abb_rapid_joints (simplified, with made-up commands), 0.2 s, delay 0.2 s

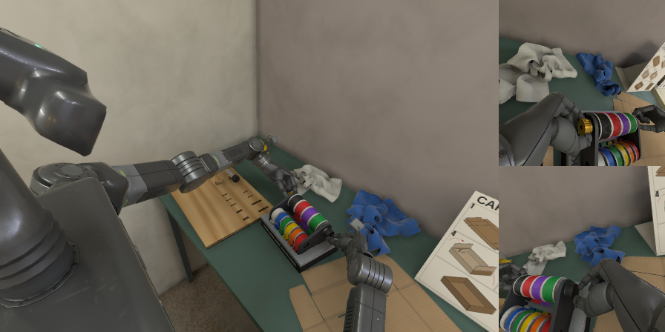R joints 30 13 -32 83 41 -49 58, 558 10 97, 2 82 -57, 97 -14 -18, 4, tips 15 33 124, 15 60 126, 6 44 74, -10 40 66, -21 39 60. L joints 57 22 -25 24 88 -79 4, 589 223 100, -36 -84 -40, -87 16 46, 15, tips 15 -26 124, 15 -67 125, 7 -45 63, -10 -42 56, -22 -42 51. Torso joints 379. Base. Camera 71 -235 741, 48 64 -60, 79 -61 -3
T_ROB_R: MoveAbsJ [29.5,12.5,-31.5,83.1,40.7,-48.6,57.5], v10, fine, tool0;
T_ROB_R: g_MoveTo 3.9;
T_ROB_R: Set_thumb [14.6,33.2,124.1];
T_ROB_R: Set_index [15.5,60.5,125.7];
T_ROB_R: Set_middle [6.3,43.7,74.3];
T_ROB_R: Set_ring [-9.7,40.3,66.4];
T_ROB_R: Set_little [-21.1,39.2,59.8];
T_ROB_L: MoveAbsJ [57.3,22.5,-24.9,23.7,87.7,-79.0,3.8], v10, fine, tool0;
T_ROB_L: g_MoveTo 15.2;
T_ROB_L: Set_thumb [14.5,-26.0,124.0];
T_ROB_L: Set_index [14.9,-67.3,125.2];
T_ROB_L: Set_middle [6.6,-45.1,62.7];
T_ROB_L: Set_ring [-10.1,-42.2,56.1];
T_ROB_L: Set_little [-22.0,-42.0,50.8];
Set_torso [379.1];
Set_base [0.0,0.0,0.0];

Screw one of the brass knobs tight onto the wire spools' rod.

T_ROB_R: MoveAbsJ [29.7,12.0,-31.8,82.8,40.5,-48.3,57.6], v20, fine, tool0;
T_ROB_R: g_MoveTo 4.4;
T_ROB_R: Set_thumb [18.9,32.7,124.1];
T_ROB_R: Set_index [15.1,63.4,126.0];
T_ROB_R: Set_middle [6.2,44.1,74.3];
T_ROB_R: Set_little [-20.6,39.3,59.2];
T_ROB_L: MoveAbsJ [59.4,21.2,-25.7,19.5,86.9,-79.9,3.8], v100, fine, tool0;
T_ROB_L: g_MoveTo 0.1;
T_ROB_L: Set_thumb [16.4,-46.1,118.9];
T_ROB_L: Set_index [17.9,-48.2,119.5];
T_ROB_L: Set_middle [6.6,-44.4,63.2];
T_ROB_L: Set_ring [-10.6,-41.7,56.7];
T_ROB_L: Set_little [-21.6,-42.0,50.6];
Set_base [0.1,0.0,0.0];
